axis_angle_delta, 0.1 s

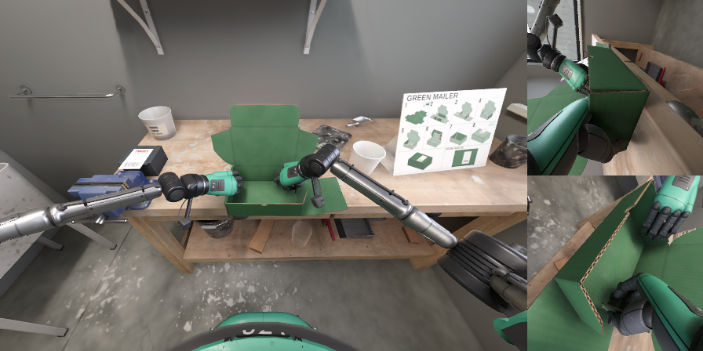R 517 -116 24, 41 -34 -85, 21 94 -27, 18, tips 15 41 123, 24 53 121, 3 95 124, -12 88 122, -27 70 109. L 509 108 28, 71 -8 -70, 6 100 -6, 5, tips 16 -34 124, 21 -55 124, 4 -54 126, -12 -56 122, -27 -58 109. Base. Head 0 43. Camera 98 0 503, 70 0 -71, 0 -100 0

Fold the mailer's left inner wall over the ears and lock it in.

right position: 0.1 -0.5 -1.7; rotation: -0.71 0.70 0.05 3.4; gripper: 0.3; thumb: 0.3 2.1 -1.0; index: -0.4 -1.4 -0.8; middle: 0.6 0.4 0.2; ring: 0.0 0.0 0.0; little: 0.0 0.0 0.0
left position: 0.4 0.2 -1.8; rotation: 0.29 -0.94 -0.19 1.9; gripper: 0.1; thumb: 0.0 -1.1 -0.3; index: 0.0 0.2 0.0; middle: 0.0 0.4 -0.2; ring: 0.0 0.2 -0.1; little: 0.0 0.0 0.0
base: 0.0 0.0 0.0
